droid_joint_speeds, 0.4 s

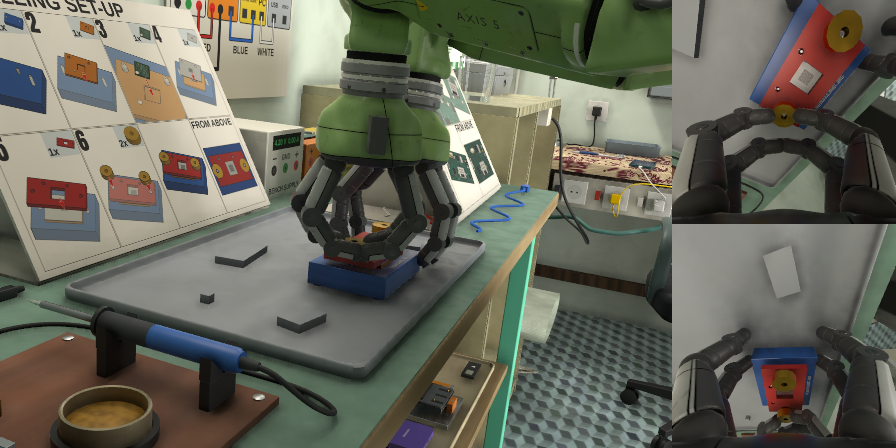R joints -14 -11 36 72 148 117 -23, 451 -69 25, 1 14 -99, -100 1 -1, 72, tips 18 -44 147, 18 44 146, -18 44 146, -18 -45 146. L joints -22 -11 41 69 137 122 -170, 444 52 42, 0 0 -100, -86 -51 -1, 16, tips 19 16 131, 18 -17 130, -18 -5 130, -18 5 130. Torso joints 808. Base. Camera 232 619 222, 37 -90 -24, -91 -40 8

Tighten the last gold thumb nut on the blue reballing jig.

[0.00, 0.00, 0.00, 0.00, 0.00, 0.00, 0.00, 0.43, 0.000, 0.000, 0.000, 0.000, 0.000, 0.000, 0.000, 0.000, 0.000, 0.000, 0.000, 0.000, -0.02, 0.01, -0.05, 0.07, -0.02, 0.03, 0.50, 0.85, 0.001, 0.037, 0.020, 0.003, -0.057, 0.031, 0.000, -0.052, 0.034, 0.000, 0.054, 0.036, 0.000, 0.000, 0.000, 0.000]
